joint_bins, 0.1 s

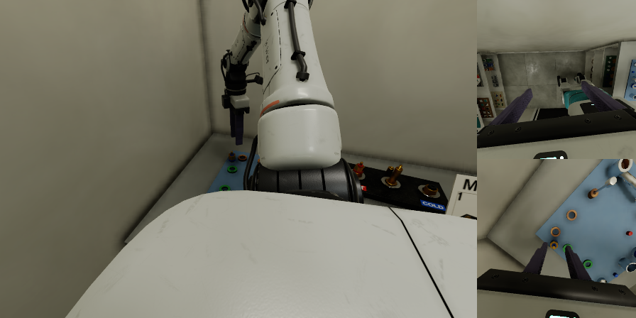R joints -12 128 -59 71 -16 58 89, 213 -732 998, -1 0 -100, -48 88 1, 47. L joints 165 31 -119 82 -31 115 -133, 316 199 1378, 0 0 -100, 0 -100 0, 128. Torso joints 406. Base. Head -79 37. Camera 86 -85 1390, 15 -79 -60, -98 -18 0

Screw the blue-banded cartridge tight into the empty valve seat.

128 127 130 132 124 122 121 93 128 129 128 128 128 128 128 255 128 128 128 128 128 128
